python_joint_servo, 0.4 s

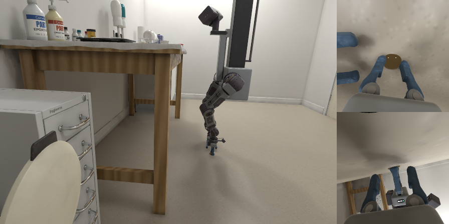R joints 28 14 19 51 -54 -6 60, 98 -64 27, 1 84 -55, -100 2 0, 60. L joints 41 -14 38 66 40 30 -2, 99 10 15, 0 0 -100, 2 100 0, 31. Torso joints 12. Base. Camera 342 1509 765, 8 -96 -28, -100 -9 3
right.servo_j([0.485, 0.244, 0.323, 0.898, -0.943, -0.113, 1.050])
right.gripper.move(0.060)
left.servo_j([0.718, -0.253, 0.662, 1.150, 0.695, 0.523, -0.032])
left.gripper.move(0.031)
torso.move(0.012)
base.move(0.000, 0.000, 0.000)

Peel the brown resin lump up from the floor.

right.servo_j([0.488, 0.245, 0.321, 0.904, -0.944, -0.111, 1.048])
left.servo_j([0.711, -0.253, 0.654, 1.132, 0.680, 0.514, -0.043])
left.gripper.move(0.026)
